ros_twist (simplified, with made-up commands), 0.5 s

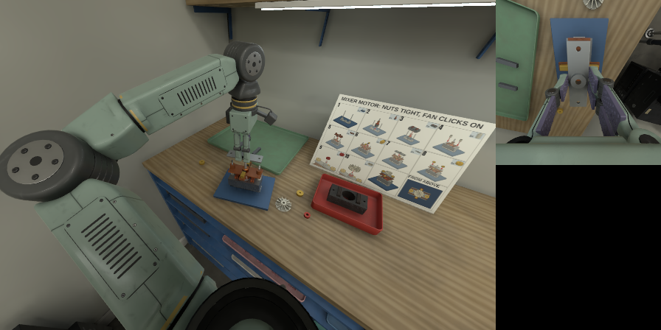R 650 36 1033, 0 0 -100, -97 24 0, 31. Base. Head 3 42. Camera 239 4 1350, 74 4 -67, 5 -100 0

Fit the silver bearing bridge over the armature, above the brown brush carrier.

twist: {linear: {x: -0.004, y: -0.003, z: -0.007}, angular: {x: 0.00, y: 0.00, z: 0.00}}
gripper: {position: 0.020}
cmd_vel: {linear: {x: 0.000, y: 0.000}, angular: {z: 0.000}}
head: {pan: 0.00, tilt: 0.00}
